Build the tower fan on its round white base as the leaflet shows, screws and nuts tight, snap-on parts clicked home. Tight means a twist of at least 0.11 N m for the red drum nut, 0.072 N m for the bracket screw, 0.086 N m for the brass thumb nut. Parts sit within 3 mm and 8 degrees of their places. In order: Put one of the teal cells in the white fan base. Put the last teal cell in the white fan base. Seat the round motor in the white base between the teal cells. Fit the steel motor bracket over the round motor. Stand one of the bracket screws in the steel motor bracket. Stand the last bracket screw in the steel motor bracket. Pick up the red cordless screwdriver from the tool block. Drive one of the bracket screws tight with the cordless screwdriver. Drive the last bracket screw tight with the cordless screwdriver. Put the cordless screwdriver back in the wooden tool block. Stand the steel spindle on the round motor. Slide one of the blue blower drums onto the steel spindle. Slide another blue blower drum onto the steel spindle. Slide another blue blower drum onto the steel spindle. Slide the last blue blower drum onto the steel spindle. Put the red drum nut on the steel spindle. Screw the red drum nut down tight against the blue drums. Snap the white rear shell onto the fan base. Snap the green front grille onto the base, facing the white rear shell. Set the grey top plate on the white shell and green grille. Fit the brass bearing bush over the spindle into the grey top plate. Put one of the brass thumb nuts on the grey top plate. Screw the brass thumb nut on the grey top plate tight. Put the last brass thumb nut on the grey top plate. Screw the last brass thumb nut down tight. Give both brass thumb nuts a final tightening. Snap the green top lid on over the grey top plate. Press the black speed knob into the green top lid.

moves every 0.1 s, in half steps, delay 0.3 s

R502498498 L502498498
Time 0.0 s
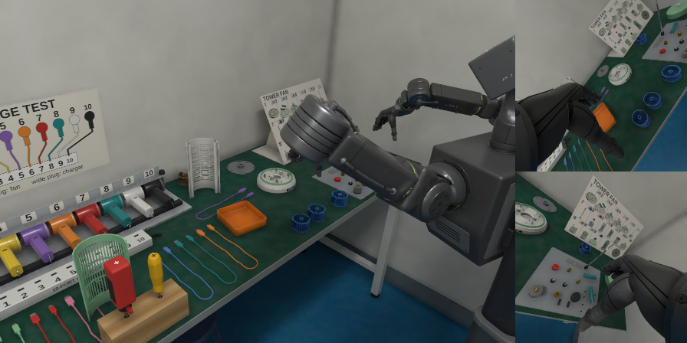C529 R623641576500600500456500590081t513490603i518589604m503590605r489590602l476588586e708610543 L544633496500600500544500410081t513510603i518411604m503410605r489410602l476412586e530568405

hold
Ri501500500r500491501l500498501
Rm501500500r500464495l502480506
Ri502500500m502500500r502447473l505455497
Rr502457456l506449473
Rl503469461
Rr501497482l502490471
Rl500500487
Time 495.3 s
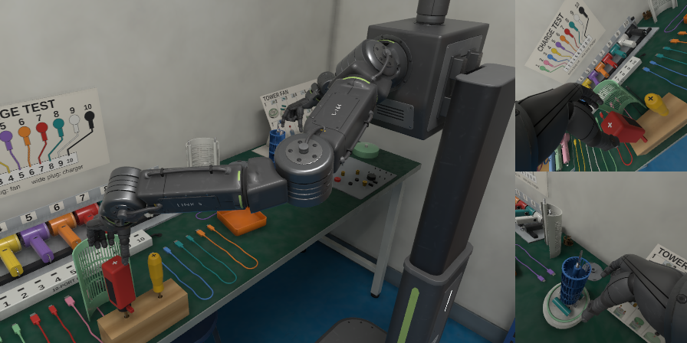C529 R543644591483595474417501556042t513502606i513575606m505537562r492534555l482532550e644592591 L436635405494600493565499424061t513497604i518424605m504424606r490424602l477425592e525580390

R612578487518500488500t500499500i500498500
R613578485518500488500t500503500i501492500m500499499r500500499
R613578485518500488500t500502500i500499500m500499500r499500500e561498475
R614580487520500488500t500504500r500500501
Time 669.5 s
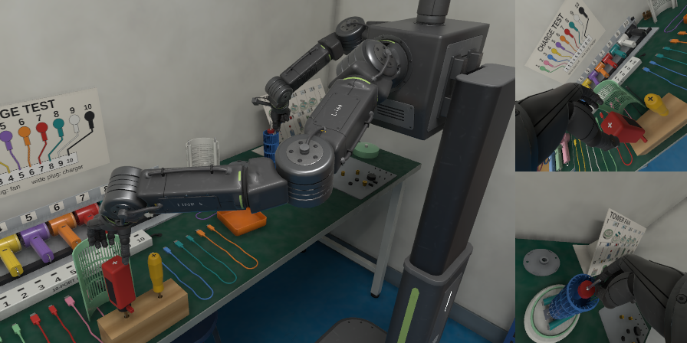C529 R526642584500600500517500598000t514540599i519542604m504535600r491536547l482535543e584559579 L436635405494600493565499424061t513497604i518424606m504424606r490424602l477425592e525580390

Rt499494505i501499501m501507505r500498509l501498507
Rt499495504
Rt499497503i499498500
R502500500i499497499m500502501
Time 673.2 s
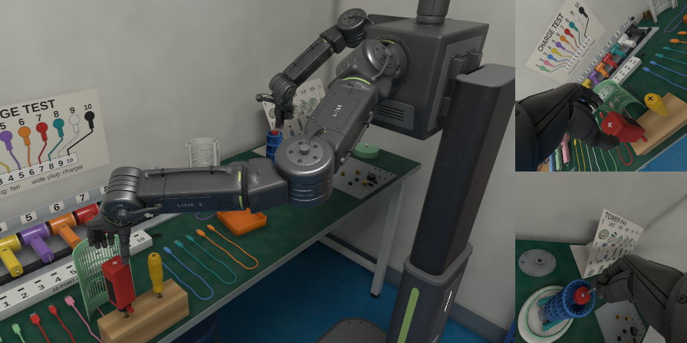C529 R529639585500600500517500599000t514543601i522542605m504534601r492535550l482534546e586553580 L436635405494600493566499424061t513497604i518424606m504424606r490424602l477425592e525580390

R504484498e500484498
R504484498e496484496
R504484500e495480493
R504482500t497493502i501500500m499507504e495480493
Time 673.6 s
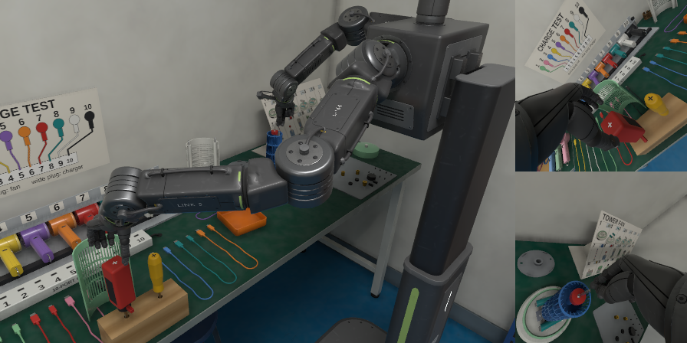C529 R530637585500600501517500598000t514543600i522542606m504534600r492535550l482534546e586551581 L436635405494600493566499424061t513497604i518424605m504424606r490424602l477425592e525580390

R506482501e496482496
R506482499e496484496
R506482501e496484496
R506484501
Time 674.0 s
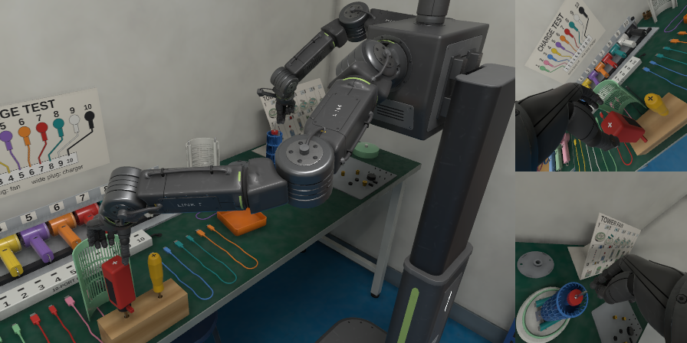C529 R530635585500600500517500599000t514543600i523542606m504534600r492535550l482534546e586548580 L436635405494600493566499424061t513497604i518424606m504424606r490424602l477425592e525580390

R506484499m500506503
R504484498
hold
R504494500
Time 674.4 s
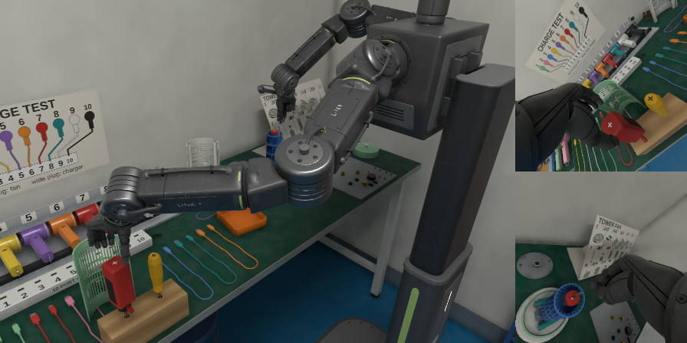C529 R531632585500600500517500598000t514542600i523542606m504535601r492535550l482534546e586545580 L436635405494600493566499424061t513497604i518424605m504424606r490424602l477425592e525580390

hold
hold
hold
R504468498500496500500 L506458499
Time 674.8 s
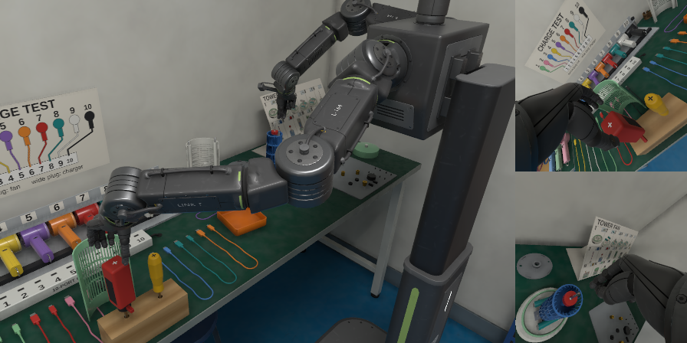C529 R531630585500600500517500598000t514542600i523542606m504536601r492535550l482534546e587544580 L436635405494600493566499424061t513497604i518424605m504424606r490424602l477425592e525580390

R504440496500490500500e512452499 L510418497
R507430495500472500500e522436503 L525390493
R509438491500456500500m500505503e530436505 L542384487
R509450489500442500500e537444512 L555384480e544474471
R510454487500436500500 L561386477e544458467
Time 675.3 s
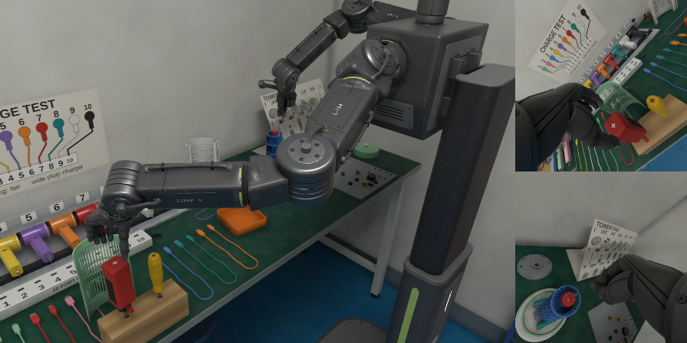C529 R531626585500600500515500599000t514542600i523542606m504536601r492535550l482534546e588541581 L436630405494600493566499424061t513497604i518424606m504424606r490424602l477425592e526578389

R510458487500434500500 L563386477e551436464
R510458485500434500500 L559392479e544426467
R510458487500434500500e559476527 L544422485e533440478
R510460487500438500500e564492536 L525454493
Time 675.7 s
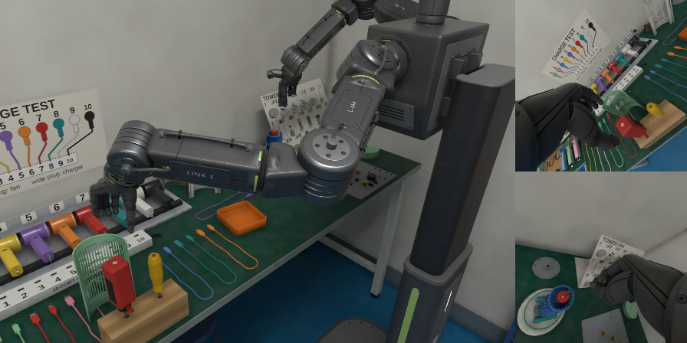C529 R532617583500600501487499599000t514542600i523542606m504536601r492535550l482534546e594531582 L443612402494600493566499425061t513497604i518424606m504424606r490424602l477425591e533574384

R507472491498454502500
hold
R504494498
hold
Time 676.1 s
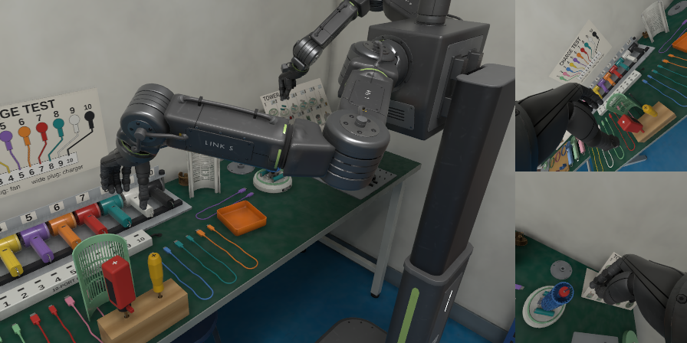C529 R533611581500600501452499588000t514542600i523542606m504536601r492535550l482534546e603526586 L451598399494600493566499425061t513497604i518424606m504424606r490424602l477425591e540565379

hold
hold
hold
hold
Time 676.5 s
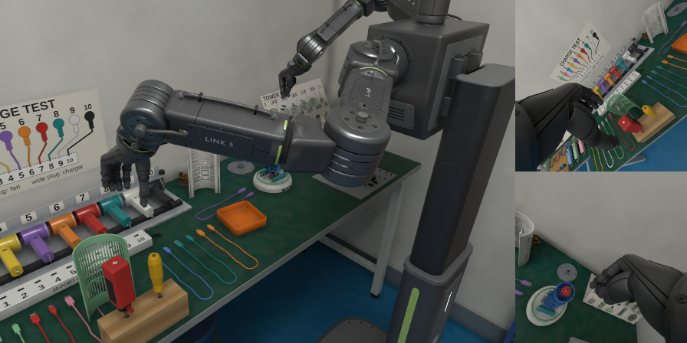C529 R533609580499600500443500582000t514542600i523542606m504536601r492535550l482534546e607526589 L450597399494600493566499424061t513497604i518424606m504424606r490424602l477425591e540564379

hold
hold
R504500500 B502503505
B506511518
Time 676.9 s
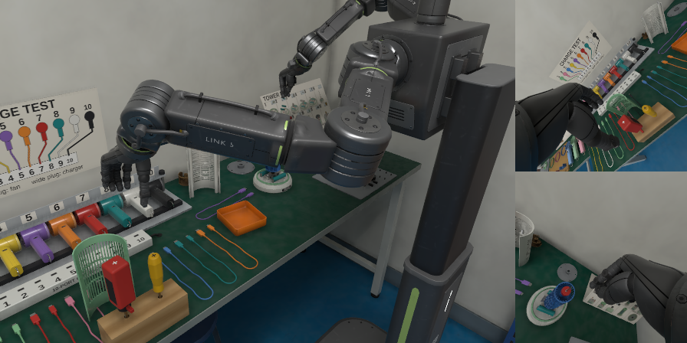C529 R533609580499600500443500582000t514542600i523542606m504536601r492535550l482534546e607526589 L451597399494600493566499424061t513497604i518424606m504424606r490424602l477425591e540564379

B511523535
R495500495502500498500 B516532550
L489510491 B518538558
B518538558
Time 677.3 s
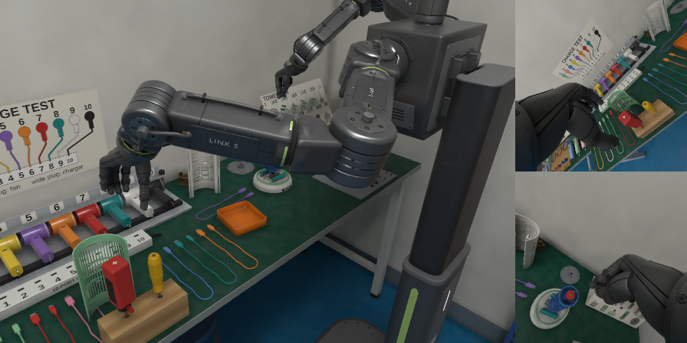C529 R527609577499600499440500580000t514542600i523542606m504536601r492535550l482534546e602526588 L452596393494600493568499427061t513497604i518424606m504424606r490424602l477425591e539564377

B516533550
B512524537
B506512519
hold
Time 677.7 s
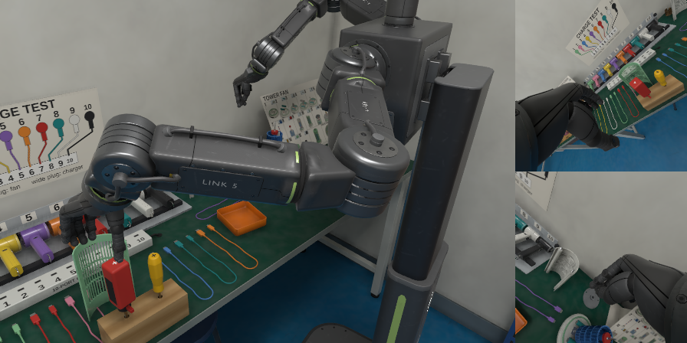C529 R492609554500600501427500568000t514542600i523542606m504536601r492535550l482534546e567526579 L448598359496600492580498440061t513497604i518424606m504424606r490424602l477425591e541564361

hold
R502500504
hold
hold
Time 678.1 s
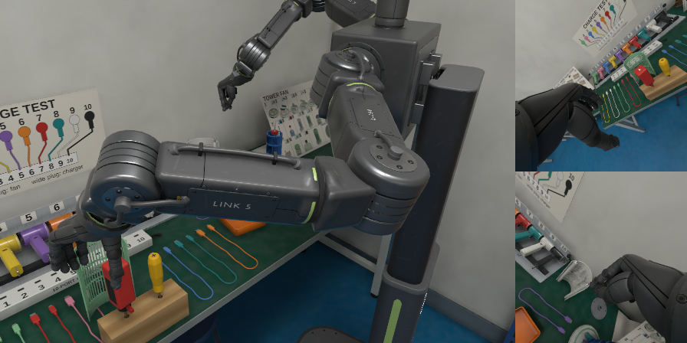C529 R485609547499600500424499565000t514542600i523542606m504536601r492535550l482534546e554526574 L452597350496600492583499444061t513497604i518424606m504424606r490424602l477425591e543564354

hold
hold
hold
hold
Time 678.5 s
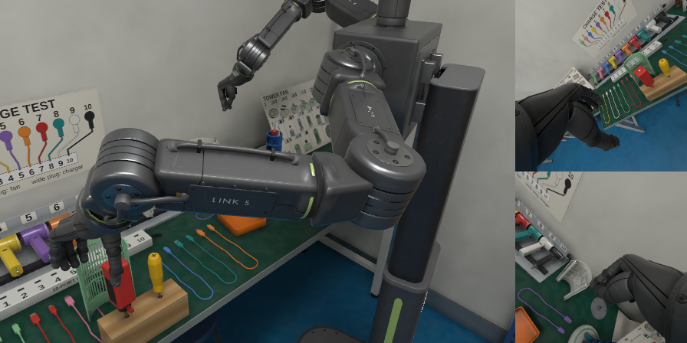C529 R484609547500600500424500565000t514542600i523542606m504536601r492535550l482534546e554526573 L450598350496600492583499444061t513497604i518424606m504424606r490424602l477425591e542564354

hold
hold
hold
hold
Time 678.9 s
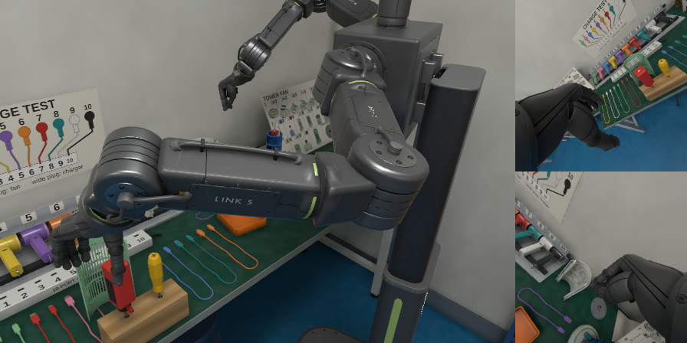C529 R485609547499600500424499565000t514542600i523542606m504536601r492535550l482534546e554526574 L451597351496600492583499444061t513497604i518424606m504424606r490424602l477425591e542564354

R475520521498502498500t497493502i500501500e487532505
R445542542496506498500t497487503i501506501m501511504r500500502l500500501e475564505
R421560557495508495500t497478503i502515503m500519504r500500503l501499502e460580495
R410568564495510495500t497474503i502519503m500522503l500500502e454578482
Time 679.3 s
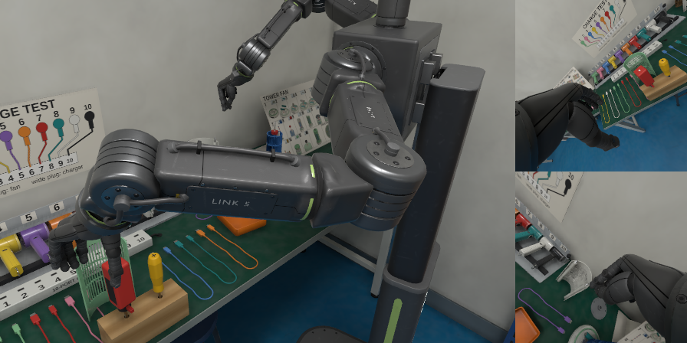C529 R484609547500600500424499565000t514542600i523542606m504536601r492535550l482534546e554526573 L451597351496600492583499444061t513497604i518424606m504424606r490424602l477425591e542564354

R408570566495510495500t498482501i500517501m500517501l500500501
R408566564495510495500t500492500i499511500r500500502l500500501e451592468
R410566562494510497500i499506499l500500501e454612464
R416568561496510498500t501500501i498504498e457620453
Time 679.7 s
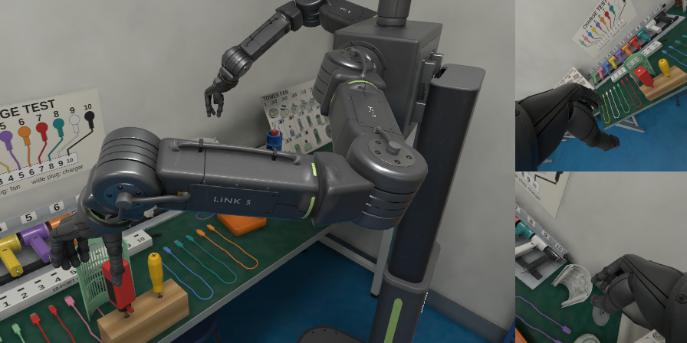C529 R472618556503600497427504568022t511520603i524556608m504555604r492535553l482534548e549537573 L451597351496600492583499444061t513497604i518424606m504424606r490424602l477425591e542564354

R438576549496508498500t501501501i498503498r500499501l500500501
R460578534i499501498
R482560518i499500498l501499501
Rm501500501
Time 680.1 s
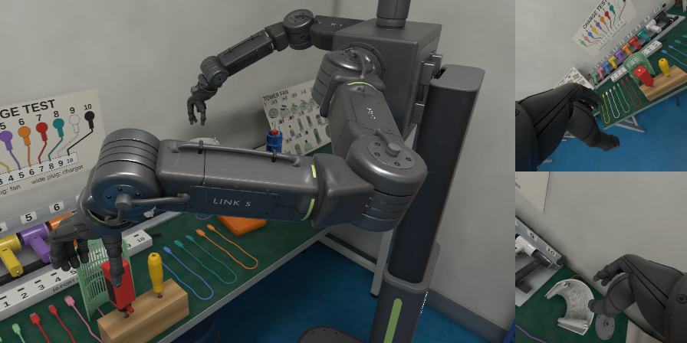C529 R457629565507600494431509572032t511516604i522561608m504561605r492535555l482534549e541553568 L451597351496600492583499444061t513497604i518424606m504424606r490424602l477425591e542564354

hold
Rt501501500
hold
R502500502
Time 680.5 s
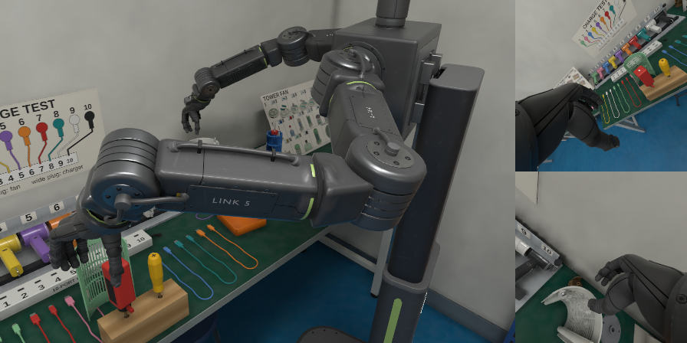C529 R453638568507599493432510573032t512517604i520561606m505561605r492534556l482533550e537564561 L451597351496600492583499444061t513497604i518424606m504424606r490424602l477425591e542564354

hold
hold
hold
R504518500
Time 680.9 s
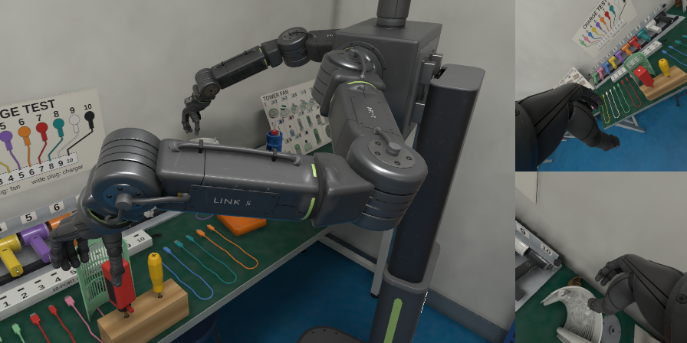C529 R453639569507600493432510573031t513518604i520561606m505561606r492534556l483533550e537565561 L451597351496600492583499444061t513497604i518424606m504424606r490424602l477425591e542564354

R504538500
R504552500
R504554500
R504548500
R504538500
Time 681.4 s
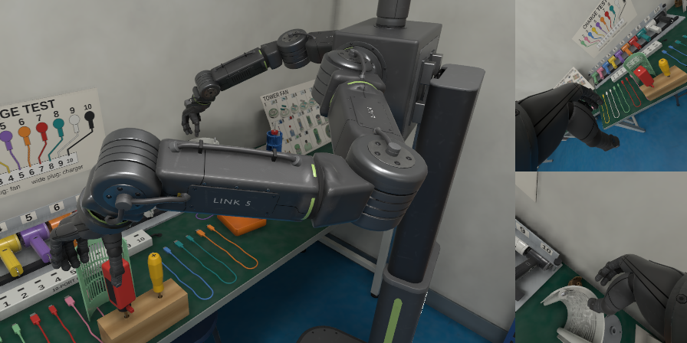C529 R453641569507600493432510573031t513518604i520561606m505561606r492534556l483533550e537567560 L451597351496600492583499444061t513497604i518424606m504424606r490424602l477425591e542564354

R504524500
hold
hold
R504500500
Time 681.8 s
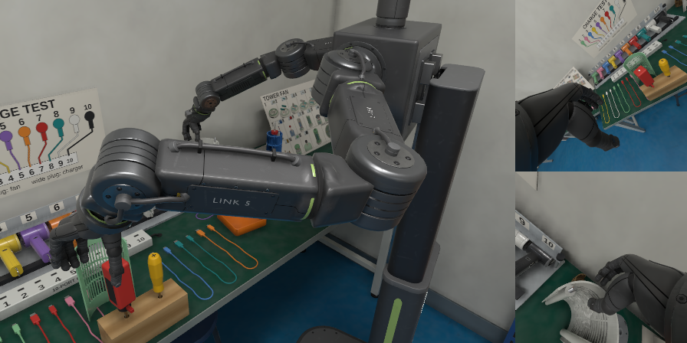C529 R453650568507599493432510573031t513518604i520561606m505561606r492534556l483533550e536573556 L451597351496600492583499444061t513497604i518424606m504424606r490424602l477425591e542564354

hold
hold
hold
hold
R502498498
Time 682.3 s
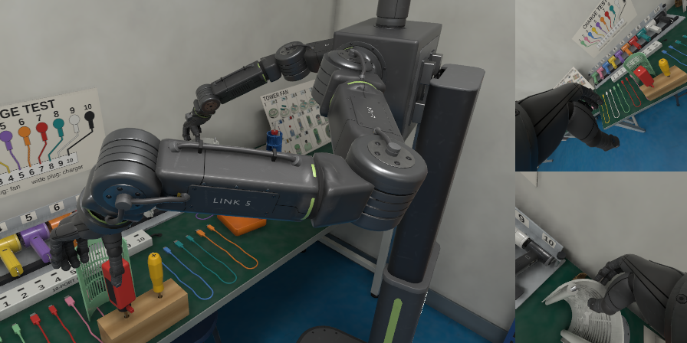C529 R453651569507600493432510573031t513518604i520561606m505561606r492534556l483533550e536574555 L451597351496600492583499444061t513497604i518424606m504424606r490424602l477425591e542564354

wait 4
R506496501t500504500i500494500m500494500
R506496503
Rt500504501i500494500m500494500
Rt500504501i500494500m500494500
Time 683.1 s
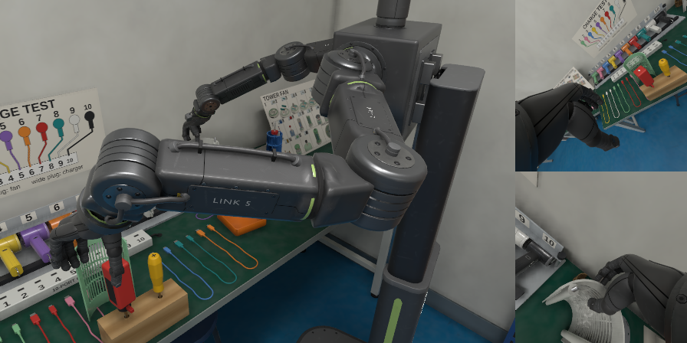C529 R453651568507600493432510573031t513518604i520561606m505561606r492534556l483533550e536574555 L451597351496600492583499444061t513497604i518424606m504424606r490424602l477425591e542564354

Rt500504500i500494500m500494500
Rt500506500i500494500m500494500
Rt500507500i500494500m500494500
Rt500506500i500494500m500494500
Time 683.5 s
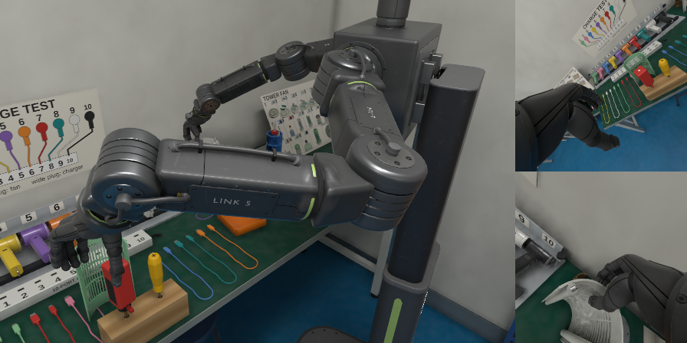C529 R453651569507600493432510573019t513522605i520554606m505554606r492534556l483533550e536574556 L451597351496600492583499444061t513497604i518424606m504424606r490424602l477425591e542564354

Rt500506499i499494499m500494499
Rt500506499
Rt500506500
Rt501516494i498492497m499493496r500500499l500500499
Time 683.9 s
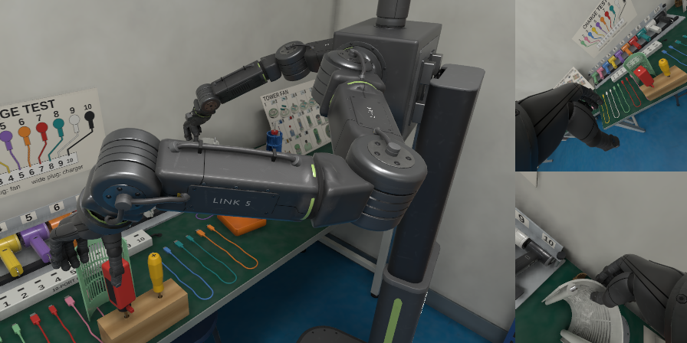C529 R453651569507600493432510573004t513529605i521546606m506546606r492534556l483533550e536574556 L451597351496600492583499444061t513497604i518424606m504424606r490424602l477425591e542564354

Rt504530483i496485492m498485490r500500497l500500498
Rt507539471i494478487m497479485
Rt507538473i494479488l500500498
Rr500500498l500500498
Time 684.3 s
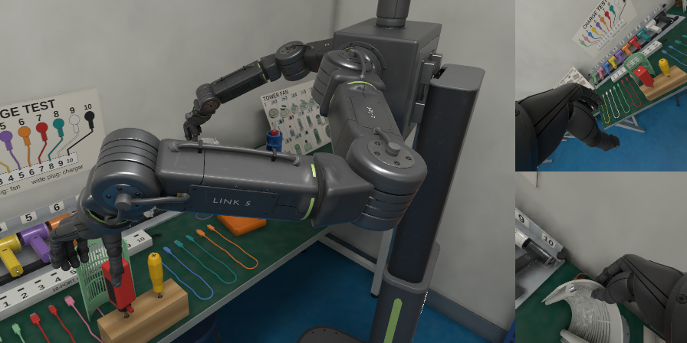C529 R453651569507600493432510573000t513533605i520543605m506544605r492534555l483533550e536574556 L451597351496600492583499444061t513497604i518424606m504424606r490424602l477425591e542564354

Rr500500498
Ri494479488r500500498l501501498
hold
R504494500r500500498l500500498
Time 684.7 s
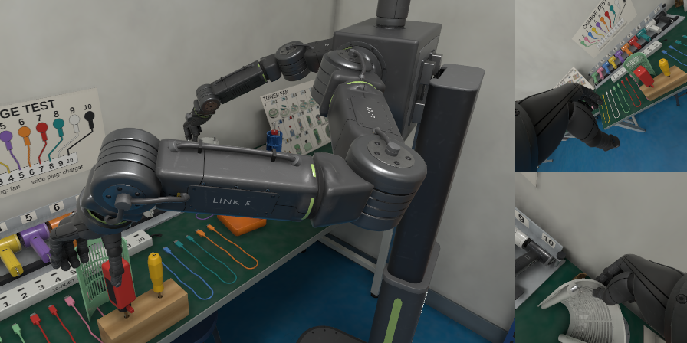C529 R453651569507600493432510573000t513535604i520542605m505543605r492534552l482533547e536574556 L451597351496600492583499444061t513497604i518424606m504424606r490424602l477425591e542564354

R504482500
R504464500
R510440503500498500500r500501498l500501499e510452533
R519424510500496500500e516436548
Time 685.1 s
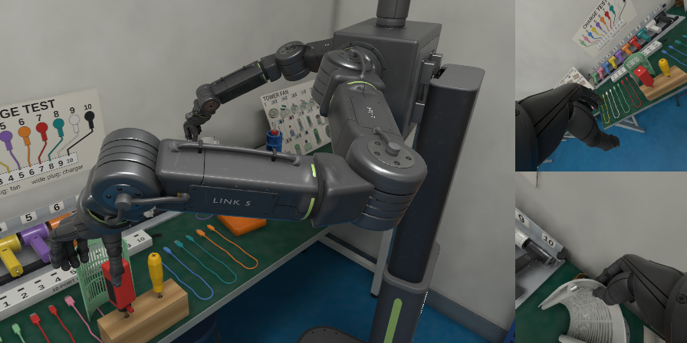C529 R453651569507600493432510573000t513535604i520542605m505543605r492534550l483534545e536574556 L451597351496600492583499444061t513497604i518424606m504424606r490424602l477425591e542564354

R547432526500488500500e541432577
R575448543498482500500e567436597
R602464558498476500500r499501499l500501499e588444607
R615474566498472500500e599452602
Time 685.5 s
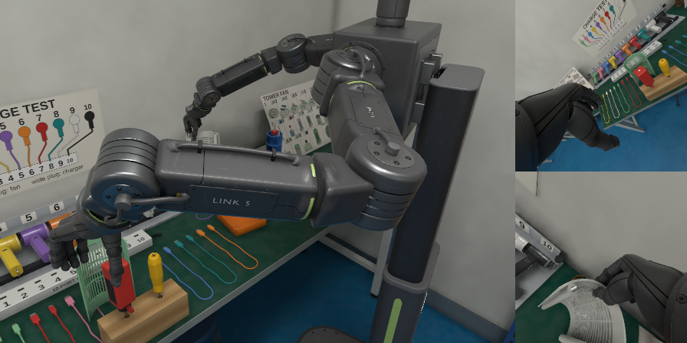C529 R453645569506600493432509572000t513535604i520542605m505543605r492534548l482534544e537568561 L451597351496600492583499444061t513497604i518424606m504424606r490424602l477425591e542564354

R621478569498472498500
R623482567498470498500
R621482567498470498500
R621482567498470498500
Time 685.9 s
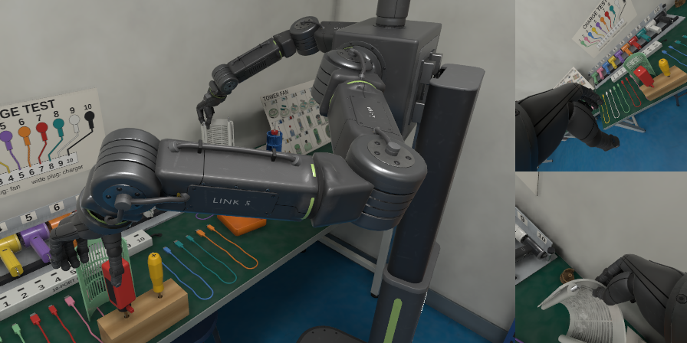C529 R464637576506600495425508565000t513535604i520542605m505543605r492535547l482535543e550558577 L451597351496600492583499444061t513497604i518424606m504424606r490424602l477425591e542564354

R619484566498472498500
R616490562498472500500
R598506540500478500500
R577524515
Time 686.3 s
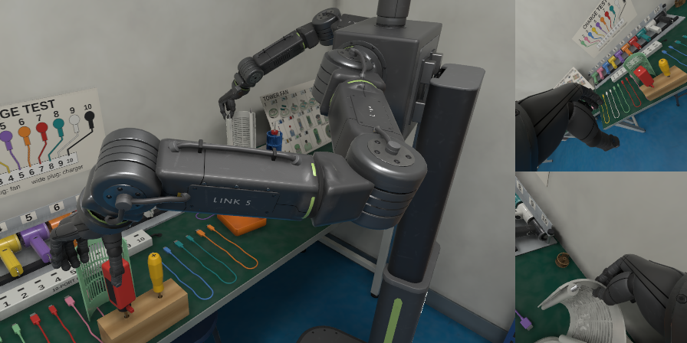C529 R486634588508600496414509550000t513535604i520542605m505543605r491535547l482535543e569553590 L451597351496600492583499444061t513497604i518424606m504424606r490424602l477425591e542564354

R546526499
R525516495
R508506497498498498500
hold
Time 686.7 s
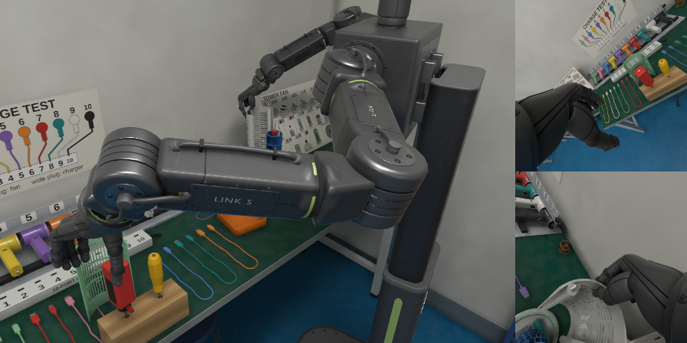C529 R502634595508600497408508539000t513535604i520542605m505543605r491535547l482535543e586553595 L451597351496600492583499444061t513497604i518424606m504424606r490424602l477425591e542564354

R504498500
hold
hold
R520504486503504506500
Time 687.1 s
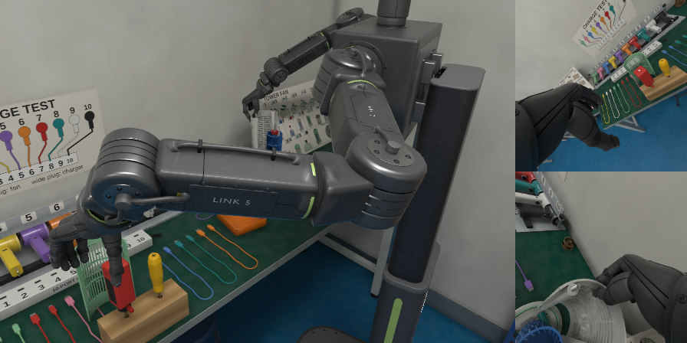C529 R504637595509600496408510538000t513535604i520542605m505543605r491535547l482535543e588554595 L451597351496600492583499444061t513497604i518424606m504424606r490424602l477425591e542564354

R534508472505508511500
R540510466505508511500
R536506468503506508500
R529504473
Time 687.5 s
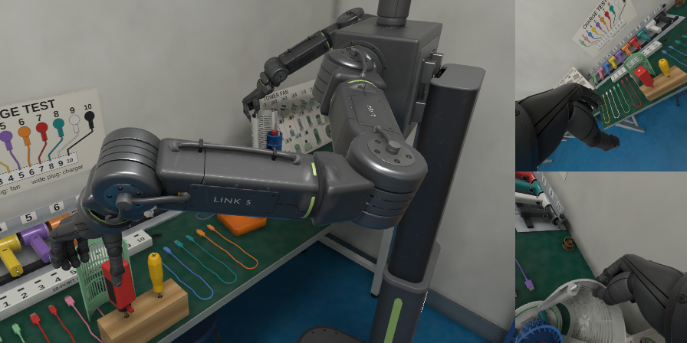C529 R505636595508600497408509538000t513535604i520542605m505543605r491535547l482535543e589554596 L451597351496600492583499444061t513497604i518424606m504424606r490424602l477425591e542564354

R525502477
R518500484
R511500491
hold
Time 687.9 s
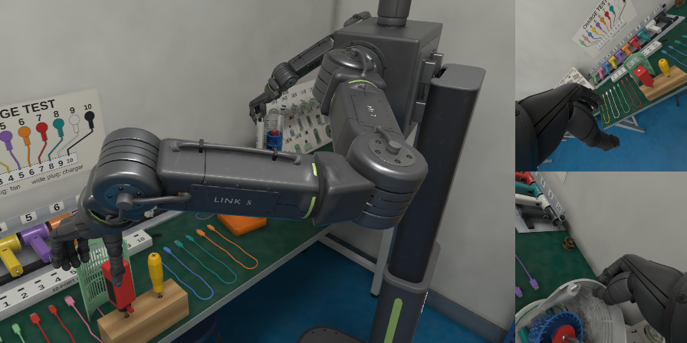C529 R510638589503600499409503542000t513535604i520542605m505543605r491535547l482535543e595557596 L451597351496600492583499444061t513497604i518424606m504424606r490424602l477425591e542564354

hold
hold
hold
hold
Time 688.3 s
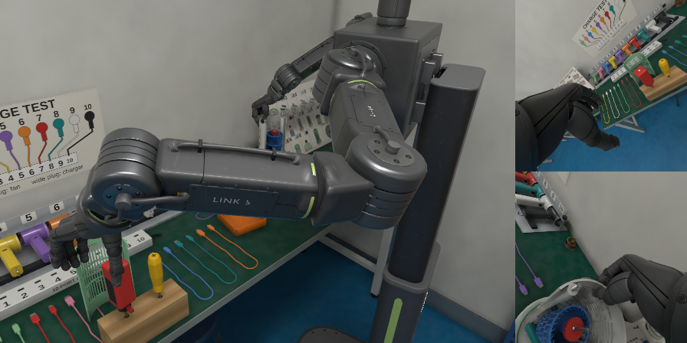C529 R512638587503600499409503542000t513535604i520542605m505543605r491535547l482535543e597557596 L451597351496600492583499444061t513497604i518424606m504424606r490424602l477425591e542564354

hold
R502500500
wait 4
R502502498
R502506498
R502510498
R502510498
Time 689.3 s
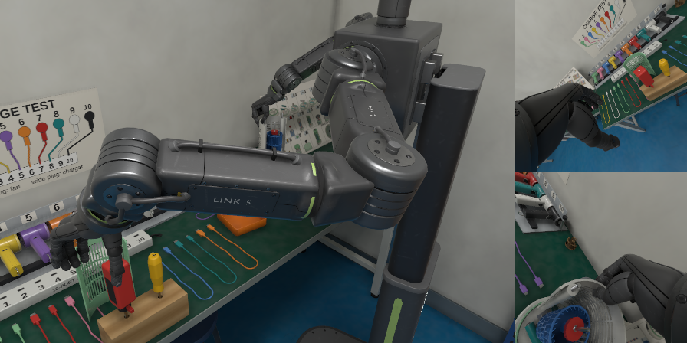C529 R512639587503600499409503542000t513535604i520542605m505543605r491535547l482535543e596558596 L451597351496600492583499444061t513497604i518424606m504424606r490424602l477425591e542564354

R502510500
R504510500
R504510500
R504510500
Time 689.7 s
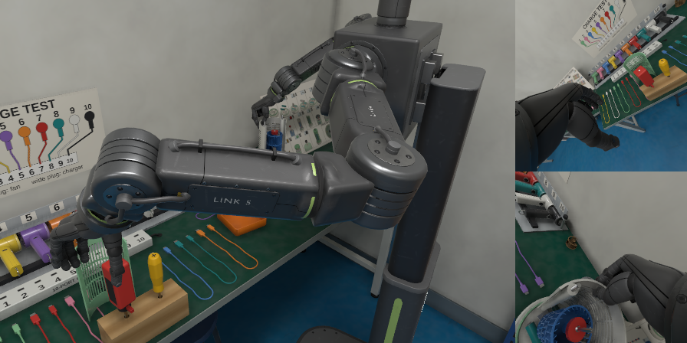C529 R512640587503600499409503542000t513535604i520542605m505543605r491535547l482535543e596558596 L451597351496600492583499444061t513497604i518424606m504424606r490424602l477425591e542564354

R502510500
R502510500
hold
hold
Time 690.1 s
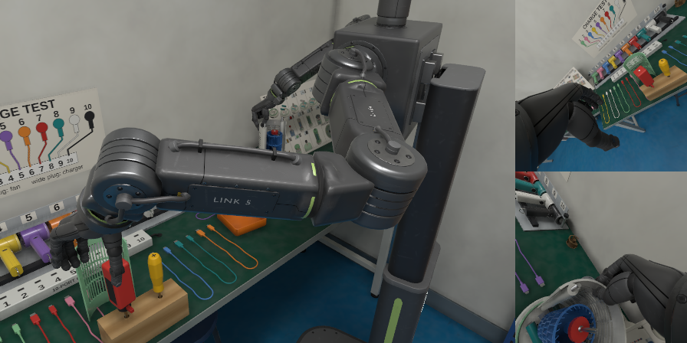C529 R512642587503600499409503542000t513535604i520542605m505543605r491535547l482535543e595559596 L451597351496600492583499444061t513497604i518424606m504424606r490424602l477425591e542564354

hold
hold
R504502500
R504506500
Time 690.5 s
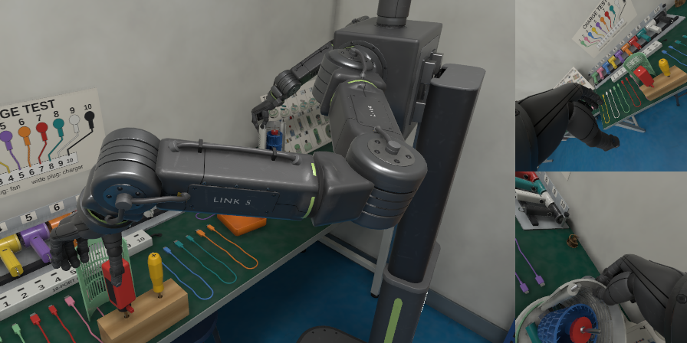C529 R512643587503600499409503542000t513535604i520542605m505543605r491535547l482535543e595560596 L451597351496600492583499444061t513497604i518424606m504424606r490424602l477425591e542564354

R504512500
R504516500
R504516500
R504516500
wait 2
